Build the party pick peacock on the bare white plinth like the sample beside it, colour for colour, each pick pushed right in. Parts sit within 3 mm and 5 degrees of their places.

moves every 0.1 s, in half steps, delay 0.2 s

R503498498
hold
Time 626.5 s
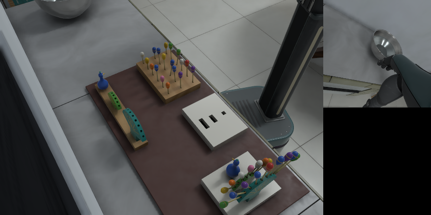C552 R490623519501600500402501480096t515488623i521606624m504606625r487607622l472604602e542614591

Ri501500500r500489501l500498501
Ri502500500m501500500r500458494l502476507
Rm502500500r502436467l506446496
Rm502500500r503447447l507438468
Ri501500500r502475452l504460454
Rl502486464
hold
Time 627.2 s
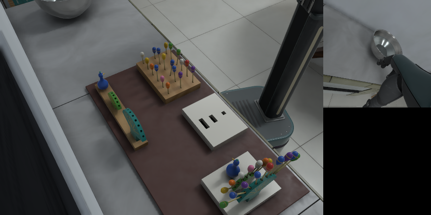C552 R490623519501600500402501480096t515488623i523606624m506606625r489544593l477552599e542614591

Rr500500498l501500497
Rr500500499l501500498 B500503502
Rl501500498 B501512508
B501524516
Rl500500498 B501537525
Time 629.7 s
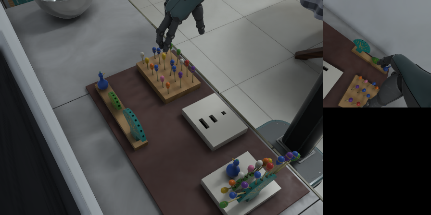C552 R515623402501600500415501448096t515488623i524605624m506606625r490540566l478539560e541615487

hold
R502500496
R498504488502498499500e497496495
R494508478501494497500e495488491
R487512468501492495500e492480491
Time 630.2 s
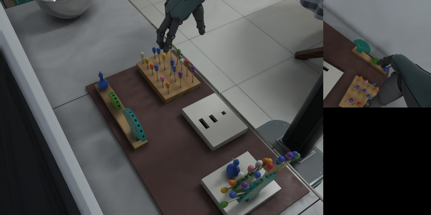C552 R515623402501600500415501448096t515488623i524605624m506606625r490540566l478539560e541615486

R479518464500492493500e491474489
R473522458500492493500e490470487
R466524457501492495500e489464481
R457522460501494497500e490458483
R447520468501498497500e491452480
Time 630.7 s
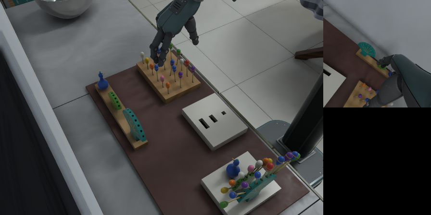C552 R510628393507600501418506443096t515488623i524605624m506606625r490540566l478539560e538609482

R439518477e493448483
R433512488499502503500
R428504500498506508500
R428498507498508508500
R430492515499508510500
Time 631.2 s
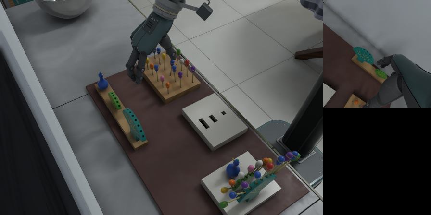C552 R495633386509600502420509441096t515488623i524605624m506606625r490540566l478539560e536597476

R440488516499508510500
R453486515499506510500
R469488511500504507500
R485492506
R497496502499502503500
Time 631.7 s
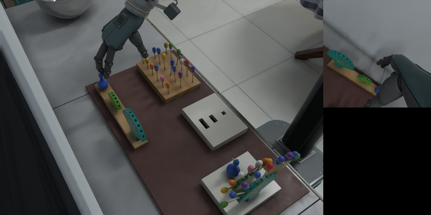C552 R476632389502600501415502447096t515488623i524605624m506606625r490540566l478539560e536597473

hold
R504498500
hold
hold
hold
R505498501
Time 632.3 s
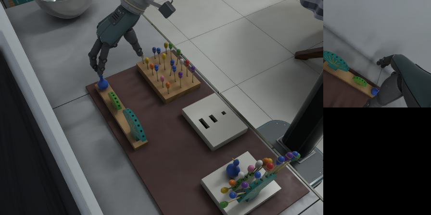C552 R474631389500600500415500448096t515488623i524605624m506606625r490540566l478539560e536597473

R507498500
hold
hold
R497514495t500502500i500496501m500498500
R491528492t500507501i500490501m500493500
R489534493t500511501i500486501m500488500
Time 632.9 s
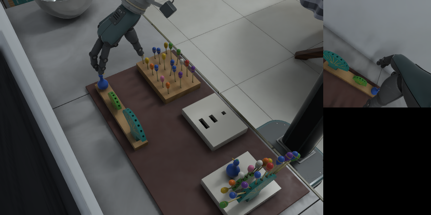C552 R474631390499600500415500448096t515488623i524605624m506606625r490540566l478539560e536597473

R489532493t500515501i500488500m500488500
R489538493t500512500i500489500m500488500
R490546490t500511500i500489500m500488500
R488548491t500512500i500488500m500488500
R489546493t500513500i500489500m500488500
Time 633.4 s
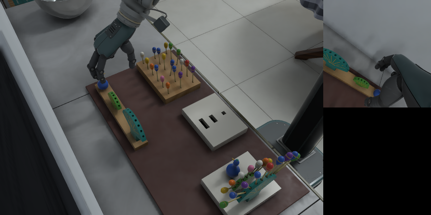C552 R471640388500600500415500448072t515503624i524589625m506592625r490540566l478539560e535601470

R493538495t500512500i500488500m500488500
R495532496t500510500i500488500m500488500
R497526495t500509500i500494500m500488500
R498524497t500508500i500495500m500495500
R501514497t500503500m500495500
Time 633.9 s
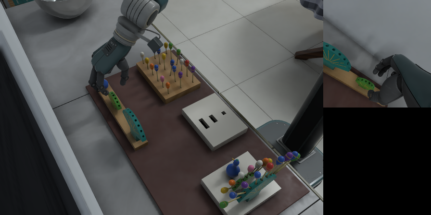C552 R467651386500600500415500448037t515520624i524571626m506574625r490540566l478539560e535606467

Rt500503500
Rt500507498i500495498m500494498r500500499l501500499
Rt500502500i500499500m500499500l501500500
hold
Ri500502501
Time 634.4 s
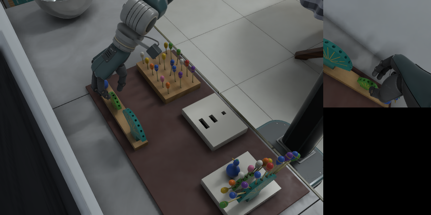C552 R467655385499600500415500448022t515528624i524565625m506565625r490540566l479539560e535608466

hold
hold
R502498499
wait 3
R503508501497500499500
R504520502e501506502
R502530503e502510499
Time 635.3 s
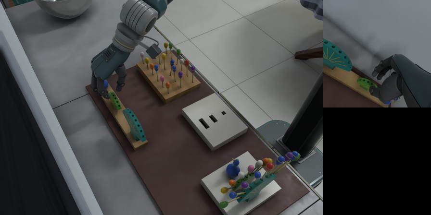C552 R466655385499600500415499448022t515528624i524565626m506565625r490540566l479539560e535608466

R503528501500502500500e501512495
R504522500e499508494
R503512498t500504500i500496500m500497500e500504496
R502504499t500506500i500494500m500495500e502508496
R503500501i500494500m500495500e501504497
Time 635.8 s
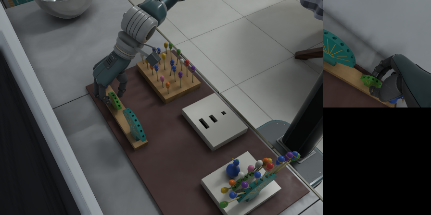C552 R466662386500600499414500449022t515528624i524565626m506565625r490540566l479539560e536610466

R504502500t500505500i500494500m500495500
Rt500505500i500494500m500495500
Rt500500499i500497500m500495500
Rt500505498i499497498m500498498
Rt501514495i498494497m500495497r500500498l500500498
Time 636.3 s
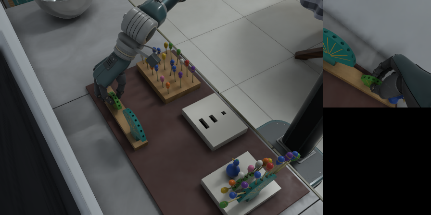C552 R466662386500600499414499449009t515534625i524558626m506558626r490540566l479539560e536610466

R504498500t502523492i498491496m500493496r500500497l500500497
R504492500t503523492i498490497m500491496l501500497
R503486501t503521492i498490496r500500497l501501497
R502480499i498489496r500500497
R508474498l500500498
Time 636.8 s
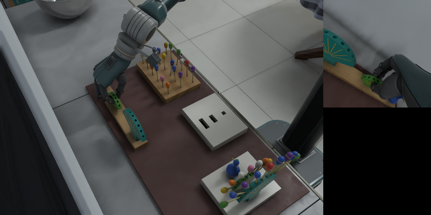C552 R466662386500600499414500449007t515536624i523557626m507558625r490540563l479539557e536610466

R539470492m499490495r500500497l500500498
R573470486
R595478480r500501497l500501498
R603486478
R604494477500500500500e503498517
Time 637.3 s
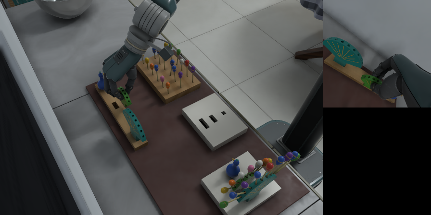C552 R476655384500600499414499449007t515536624i524557626m507558625r490540559l479540554e536608470

R604496477r500501498l500501498e501496511
R604494477
R604494477
R606494476r500502499
R606494476
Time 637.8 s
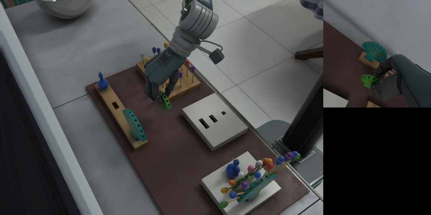C552 R504654379499600499414499449007t515536624i524557626m507558625r490541556l478541551e536608474

R604496477
R600498477e496500468
R584504482500500500500
R562508488
R534508495
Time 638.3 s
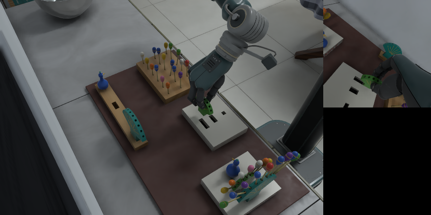C552 R531653373500600499414499449007t515536624i524557626m507558625r490543556l478541551e536609468

R512502498
hold
hold
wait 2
R503504498
R502508496498502501500
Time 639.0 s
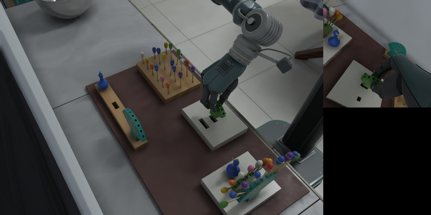C552 R537654372500600499414499449007t515536624i524557626m507558625r490543556l478541551e536610465

R502510496498504501500
R502510499498504501500
R503510501
R503510501
R503510498
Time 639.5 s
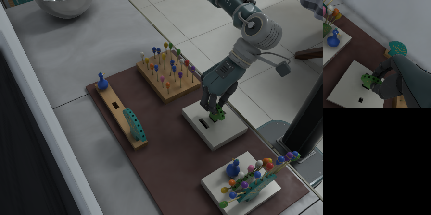C552 R537657372499600498413498451007t515536624i524557626m507558625r490543556l478541551e536612464

R503510498
R503510498
R503512501
R502510499
R502506499
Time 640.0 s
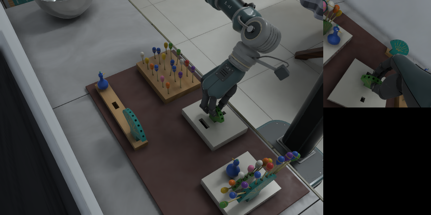C552 R537660372499600498413498451007t515536624i524557626m507558625r490543556l478541551e536613465

R503504498
hold
hold
Rt502514495i499493497m499493497
Rt501504499i500498499m500498499
Rt500499500i500501500m500501500
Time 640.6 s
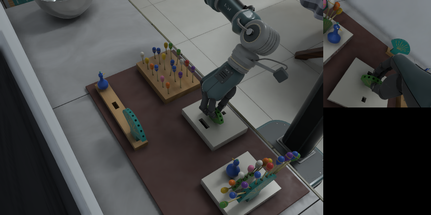C552 R537661372499600498413498451007t515535624i524557625m507558625r490543556l478541551e536614465

Rt500499500i500502500m500502500
Rt500498500i500502500m500502500
R503498501t500498500i500502500m500502500
R503494501
R503486501i500502500r500499502l500499501
R502476499m500501500r500498504l500499504
R497466499m499501500l500499503
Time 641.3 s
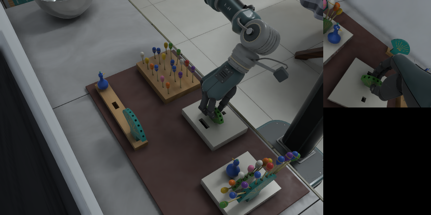C552 R537660372499600498413498451014t515532624i524560626m507561625r490543556l478541551e536614465

R475460493r500499506l501499506
R446460487t500497500i500503500m499503500r500499505l501500503e496474500
R425468481502500499500t500496500i500504500m500504500r500500504l500500503e495472496
R412474479503498501500t500497500m500503500l500500502
R407478479503498501500r500500502
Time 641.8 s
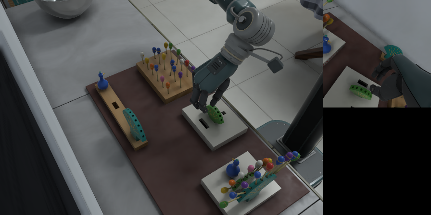C552 R529651370499600498413498451017t515531624i524563625m506563625r490540563l479540557e536610464

R407478479502498499500
R407478479l501500501
R407480479501498502500r500500501
R407482479501498502500l500499501e499484462
R412484479
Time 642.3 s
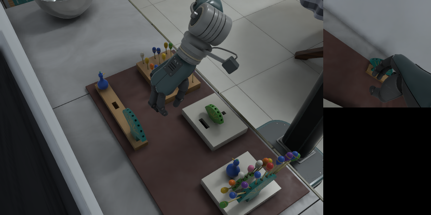C552 R503645364501600500414500449022t515529624i524566625m506565625r490540565l479540559e535605459

R428490483
R449500488501500502500
R474502494
R494500497
hold
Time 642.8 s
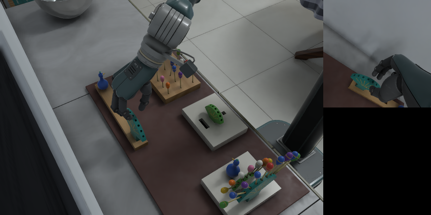C552 R483643359500600501414501448022t515528624i524566625m506565625r490540566l478539560e535603449

R504500500500500500500
R504500500
R503500501
R503510501498500501500
R501520502497498502500
R501528502
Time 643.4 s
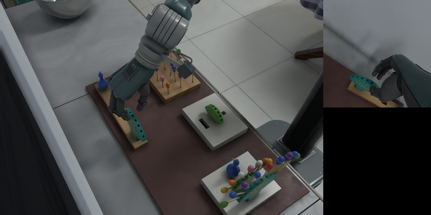C552 R483644359500600500414500448022t515528624i524566625m506565625r490540566l478539560e535603448

R503526501498500501500
R503522498
R503514498t500503500i500497500m500497500
R503506498t500505500i500495500m500495500
R503502501i500495500
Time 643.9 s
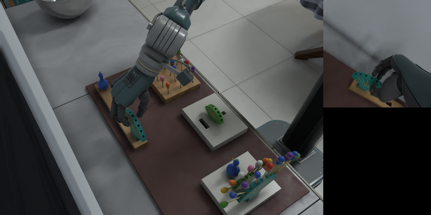C552 R482650359500600499415499448022t515528624i524566625m506565625r490540566l478539560e536607449

R503500501t500504500i500494500m500495500
Rt500504500i500494500m500495500
Rt500504500i500494500m500495500
Rt500501500i500498500m500499500
Rt501509497i499496498m500497498r500500499l501500499
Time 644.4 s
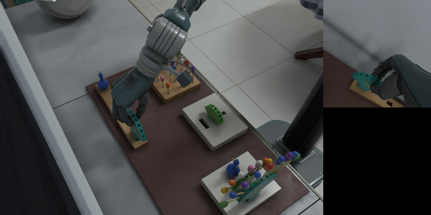C552 R482651359500600499415499448010t515533625i524558626m506558626r490540566l478539560e536607449

Rt502517494i498493497m500494497r500500497l501500497
R504494500t503522491i497490496m499491495
R504486500m499490495r500500497
R503478501i498488495m499489495r500500497l501501497
R509474500
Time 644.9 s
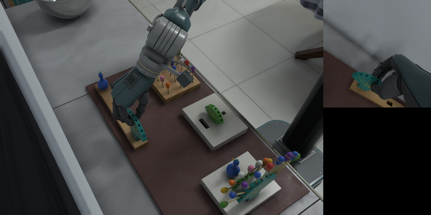C552 R483651359500600499415499448007t515536624i523558626m506558625r491540563l479539557e536607449

R537470504t502520493r499500497e497484515
R570470510i498489496r499500497l500500498e497484534
R594476515
R601484516t502521492m499491495r500501497l500500498
R605490514
